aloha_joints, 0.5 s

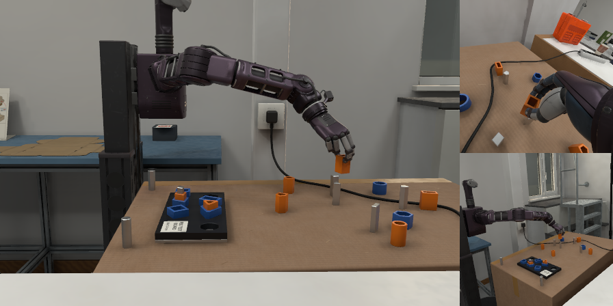R joints 109 73 -123 81 60 -54 98, 547 -519 125, 32 13 -94, 36 -93 0, 21, tips 13 21 104, 20 55 105, 5 55 105, -9 36 47, -19 35 43. Torso joints 681. Base. Camera 216 -1506 321, 5 98 -19, 100 -5 1
[1.908, 1.267, -2.149, 1.407, 1.041, -0.936, 1.711, 0.26, 0.013, 0.021, 0.104, 0.020, 0.055, 0.105, 0.005, 0.055, 0.105, -0.009, 0.036, 0.047, -0.019, 0.035, 0.043, 0.681, 0.000, 0.000, 0.000]

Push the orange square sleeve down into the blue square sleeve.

[1.901, 1.255, -2.150, 1.396, 1.046, -0.933, 1.712, 0.08, 0.014, 0.034, 0.101, 0.019, 0.048, 0.103, 0.005, 0.050, 0.103, -0.009, 0.035, 0.048, -0.018, 0.034, 0.044, 0.681, -0.077, -0.009, -0.039]
